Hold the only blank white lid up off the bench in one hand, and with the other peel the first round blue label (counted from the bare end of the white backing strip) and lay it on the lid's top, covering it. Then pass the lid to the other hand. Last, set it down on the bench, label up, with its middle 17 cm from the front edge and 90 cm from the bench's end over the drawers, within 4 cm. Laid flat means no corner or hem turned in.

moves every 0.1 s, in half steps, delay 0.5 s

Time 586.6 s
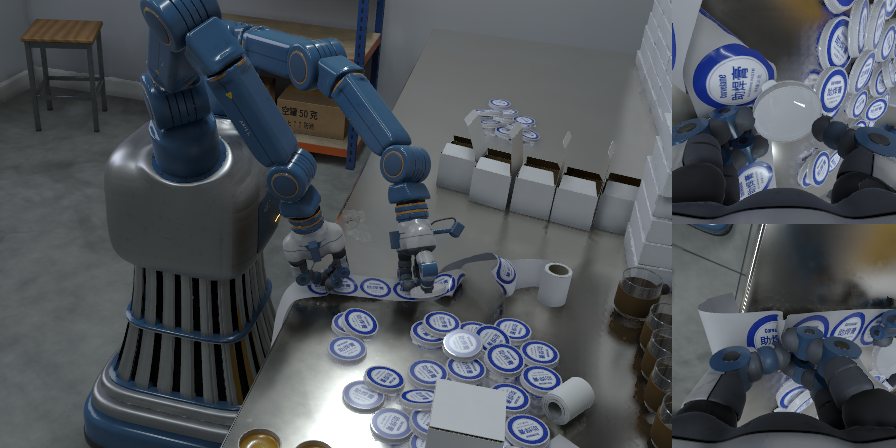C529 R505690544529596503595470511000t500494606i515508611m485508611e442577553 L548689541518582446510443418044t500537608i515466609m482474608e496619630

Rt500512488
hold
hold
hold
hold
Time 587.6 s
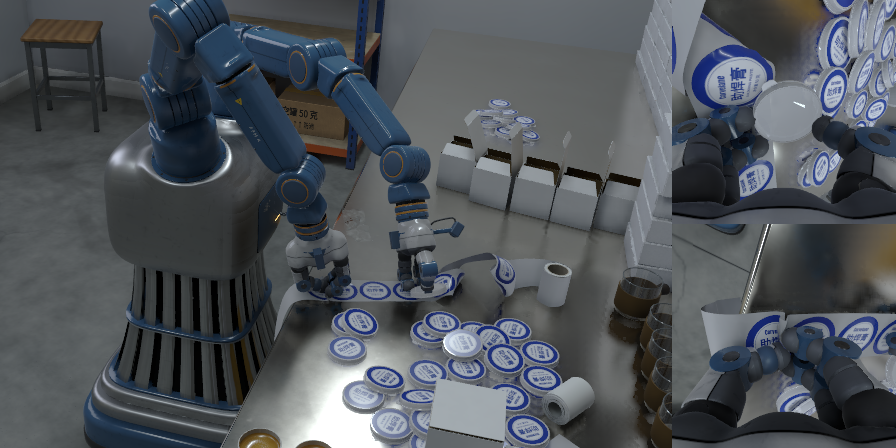C529 R505693542524597503596476514000t500494606i515508611m485508611e446579552 L548689541518582446510443418044t500537608i515466609m482474608e496619630

hold
hold
hold
hold
hold
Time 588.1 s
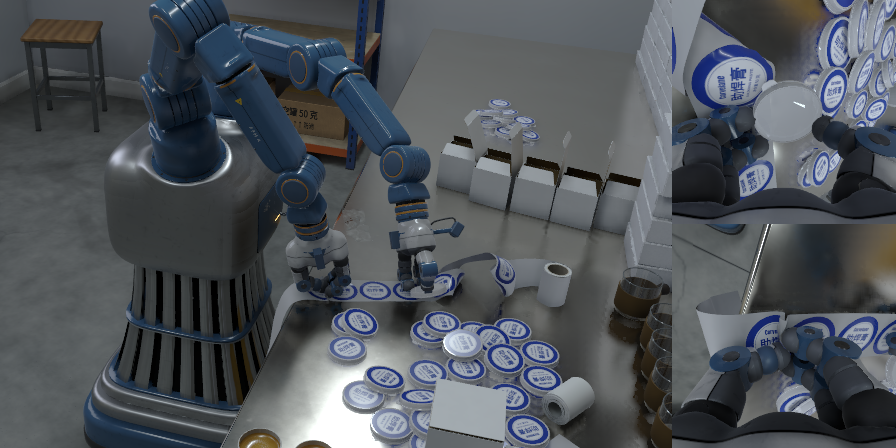C529 R505693542524597503596476514000t500494606i515508611m485508611e446579552 L548689541518582446510443418044t500537608i515466609m482474608e496619630

hold
hold
hold
hold
hold
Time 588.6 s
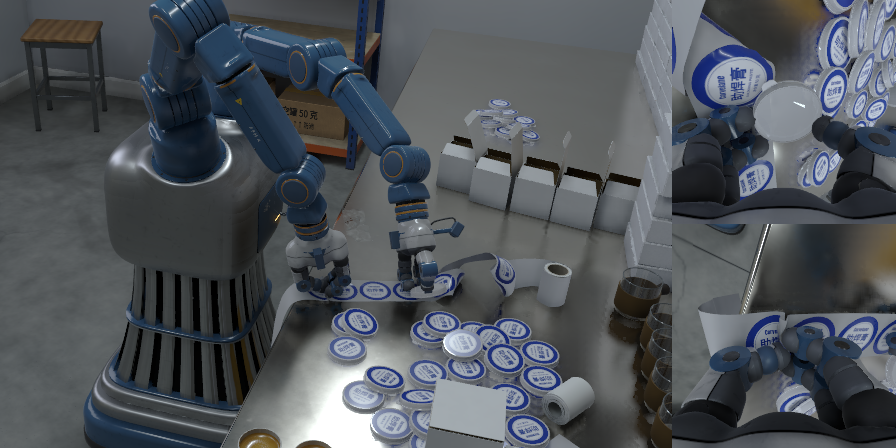C529 R505693542524597503596476514000t500494606i515508611m485508611e446579552 L548689541518582446510443418044t500537608i515466609m482474608e496619630

hold
hold
R500506500
R503506499t500508492i500490492m500491492
R503506499t500500497i500497496m500498496
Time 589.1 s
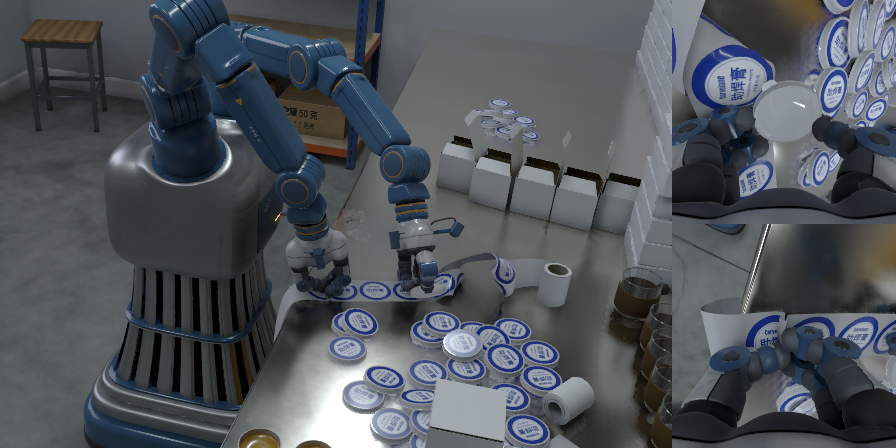C529 R505693542524597503596476514000t500494606i515508611m485508611e446579552 L548689541518582446510443418044t500537608i515466609m482474608e496619630

R504506500t500494501i500503499m500503499
R504506500t500493502i500504499m500504499
R506504501t500492503i500505500m500505500 L502514501
Ri500505501
Ri500503501m500502501
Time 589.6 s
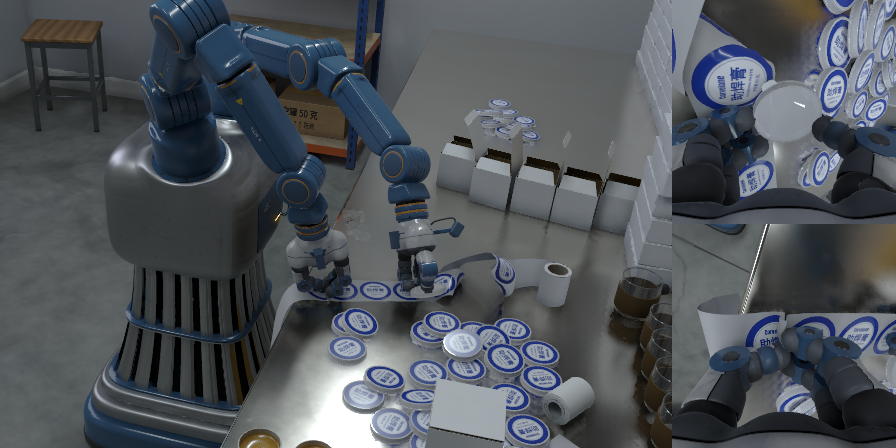C529 R505693542524597504596476514000t500494606i515508611m485508611e446579552 L548689541518582445510443418044t500537608i515466609m482474608e496619630

Rt500496503i500501501
Rt500496503
Ri500499500m500499500
Rt500495503
hold
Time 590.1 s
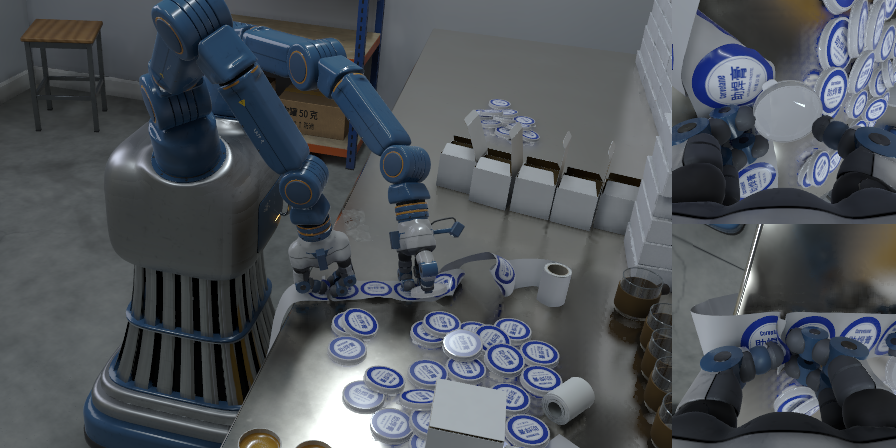C529 R506693542524597504596476514002t500488606i515512610m485512610e447579552 L548689541518582446510443418044t500537608i515467609m483474608e496619630

Rt500495504
hold
hold
R495506497
R490506497
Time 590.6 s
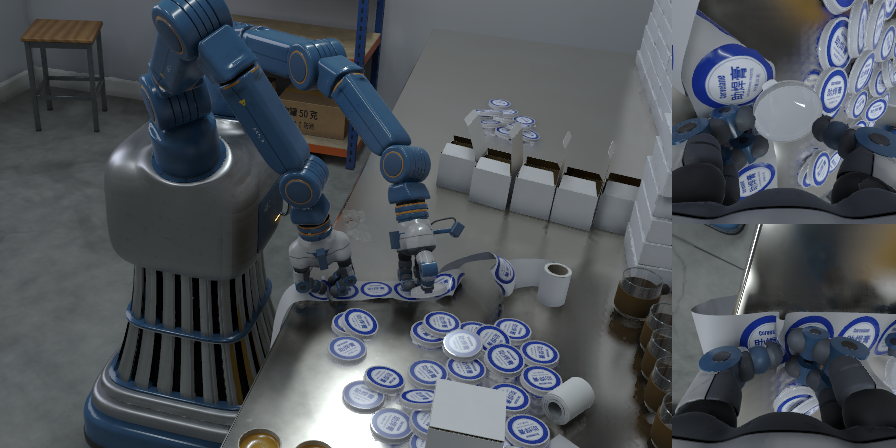C529 R506693542524597503596476514003t500487607i515512610m485512610e447579552 L548689541518582445509443418044t500537608i515467609m483474608e496619630

R488506498t500495504
R489506499
R488506498
R488506498
R488506498t500495505
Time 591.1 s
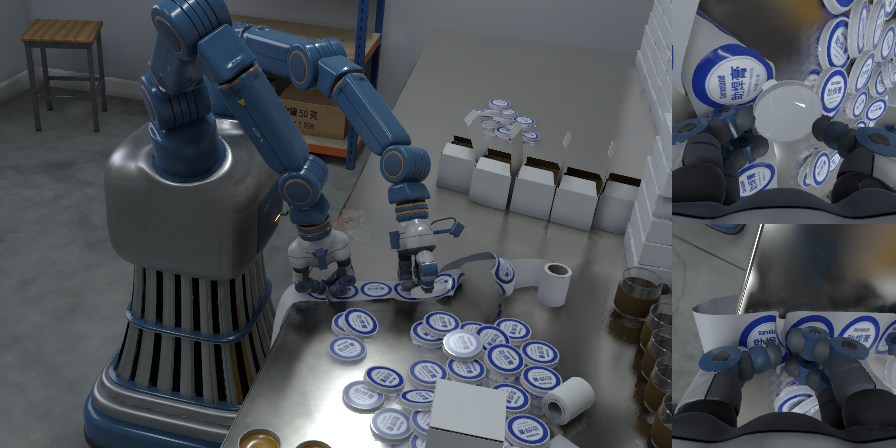C529 R506693542524597503596476514002t500487607i515512610m485512610e447579552 L548689541518582445509443418044t500537608i515467609m483474608e496619630

R488506498
R489506499
hold
Rt500494504m500497498
Ri499498499
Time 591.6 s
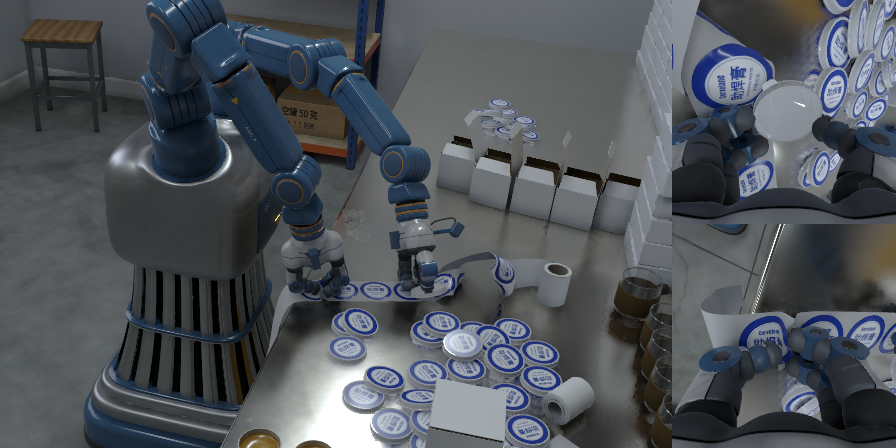C529 R503693542524597503596476514003t500487607i515512611m485513611e445579552 L548689541518582445510443418044t500537608i515467609m483474608e496619630

Ri499498498
Ri499497498
hold
Rt500493504m501497498
Ri500498499
